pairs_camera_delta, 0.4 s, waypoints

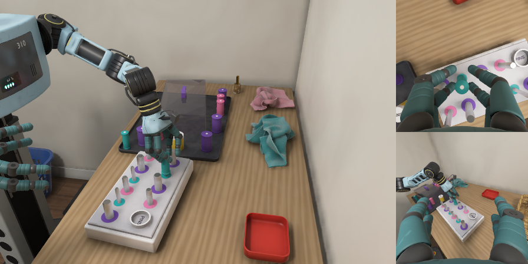R -314 44 611, 78 -9 61, 54 57 -61, 112, tips 19 -66 131, 19 66 131, -19 66 131, -19 -66 131. L -85 65 923, 31 90 31, -58 44 -69, 19, tips 19 18 131, 19 -17 131, -19 -19 131, -19 18 131. Base. Camera 682, -1 -85 -53

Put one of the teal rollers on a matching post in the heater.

R: position x=+0 y=+0 z=+0 | L: position x=+0 y=+9 z=+5 rotation rx=+0.0 ry=+0.0 rz=+0.0 grip=+18 thumb thumb_x=+0 thumb_y=+9 thumb_z=+0 index index_x=+0 index_y=-9 index_z=+1 middle middle_x=+0 middle_y=+0 middle_z=-3 ring ring_x=+0 ring_y=-1 ring_z=-3 | base forward=+0 left=+0 turn_left=+0.0
